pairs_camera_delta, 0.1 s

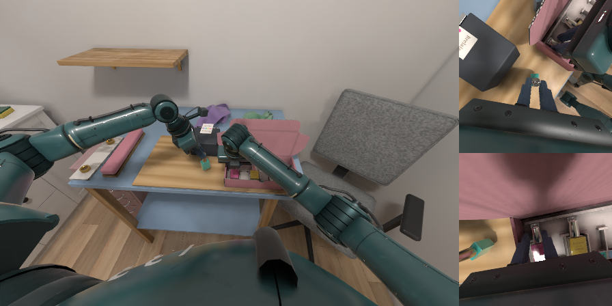R 19 46 616, 1 42 91, 100 3 -3, 25. L -102 0 577, 34 57 75, 32 68 -66, 17. Base. Camera 511, 0 -71 -70

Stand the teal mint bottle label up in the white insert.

R: position x=+2 y=-14 z=-30 rotation rx=+1.7 ry=-5.8 rz=-1.5 grip=+19 | L: position x=+5 y=-10 z=-17 rotation rx=+1.9 ry=+6.1 rz=+2.8 grip=-8 | base forward=+0 left=+0 turn_left=+0.0
